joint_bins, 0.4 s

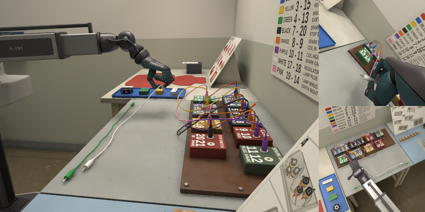R joints -15 92 111 -15 -49 9, 758 153 91, 15 -14 -98, 98 14 13, 0, tips 19 37 104, 20 57 103, 7 33 70, -8 29 65, -17 31 57. Torso joints 609. Base. Camera 931 -751 314, -20 93 -30, 98 20 -2

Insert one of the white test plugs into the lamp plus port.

138 135 153 101 133 87 0 128 128 128 128 128 128 128 128 128 128 128 128 128 128 128 128 128 128 128
